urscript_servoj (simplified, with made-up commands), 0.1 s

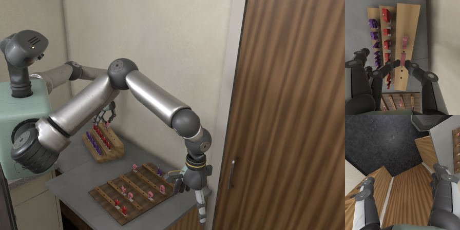R joints 128 -11 112 97 71 35 95, 501 -451 1297, 0 0 -100, 0 100 0, 126, tips 0 -75 145, 23 74 147, 0 74 147, -23 74 147. L joints 88 58 -124 43 -68 24 -93, 488 668 1021, -7 0 -100, 99 13 -7, 5, tips 0 12 145, 23 -78 145, 0 -11 146, -23 -80 145. Torso joints 935. Base. Camera 101 -1130 2006, 38 81 -45, 92 -40 5
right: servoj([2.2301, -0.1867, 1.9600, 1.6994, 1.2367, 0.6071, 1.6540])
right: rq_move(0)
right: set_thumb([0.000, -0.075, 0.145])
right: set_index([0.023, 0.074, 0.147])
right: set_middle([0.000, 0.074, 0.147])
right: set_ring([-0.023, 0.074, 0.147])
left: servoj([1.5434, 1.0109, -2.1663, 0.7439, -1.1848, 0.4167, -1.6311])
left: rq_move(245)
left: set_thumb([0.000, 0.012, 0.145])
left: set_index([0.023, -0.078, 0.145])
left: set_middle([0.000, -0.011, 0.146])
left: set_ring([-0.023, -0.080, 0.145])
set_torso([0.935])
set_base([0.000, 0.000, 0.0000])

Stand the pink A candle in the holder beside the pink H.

left: servoj([1.5350, 1.0069, -2.1664, 0.7362, -1.1791, 0.4214, -1.6315])
left: rq_move(255)
left: set_thumb([0.000, 0.003, 0.141])
left: set_index([0.023, -0.078, 0.144])
left: set_middle([0.000, 0.003, 0.140])
left: set_ring([-0.023, -0.079, 0.145])
set_base([0.000, 0.000, -0.0003])
